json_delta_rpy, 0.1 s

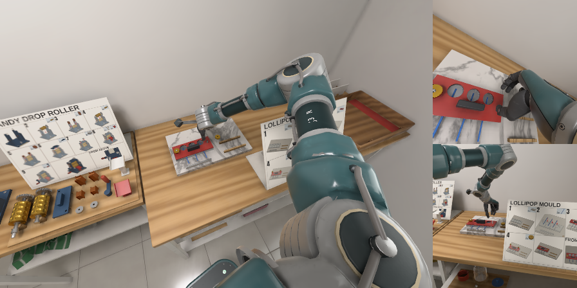R 609 -301 93, 0 -1 -100, 90 -44 0, 38, tips 15 20 124, 24 73 125, 6 73 125, -10 40 66, -21 39 60. Base. Head -34 51. Camera 117 -47 700, 52 -35 -78, -56 -83 0

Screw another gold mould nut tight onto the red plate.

{"arm": {"position": {"x": -2.1, "y": -19.5, "z": -6.1}, "rotation": {"roll": 0.0, "pitch": -0.2, "yaw": -3.6}}}
